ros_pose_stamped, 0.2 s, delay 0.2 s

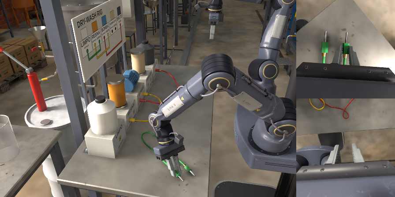R 318 -310 1215, 2 0 -100, 0 -100 0, 32. L 418 324 861, -33 34 -88, 72 70 0, 16. Base. Camera 329 1026 1623, 22 -83 -51, -97 -23 -5
right_pose: {position: {x: 0.3182, y: -0.3100, z: 1.2147}, orientation: {x: -1.000, y: 0.001, z: -0.012, w: 0.002}}
right_gripper: {position: 0.0321}
left_pose: {position: {x: 0.4180, y: 0.3237, z: 0.8614}, orientation: {x: -0.379, y: -0.893, z: -0.093, w: 0.224}}
left_gripper: {position: 0.0161}
base: {forward: 0.0000, left: 0.0000, turn_left: 0.000}

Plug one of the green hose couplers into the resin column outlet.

right_pose: {position: {x: 0.3180, y: -0.3101, z: 1.2147}, orientation: {x: -1.000, y: 0.001, z: -0.012, w: 0.002}}
left_pose: {position: {x: 0.4260, y: 0.3111, z: 0.9002}, orientation: {x: -0.430, y: -0.870, z: -0.106, w: 0.218}}
left_gripper: {position: 0.0000}
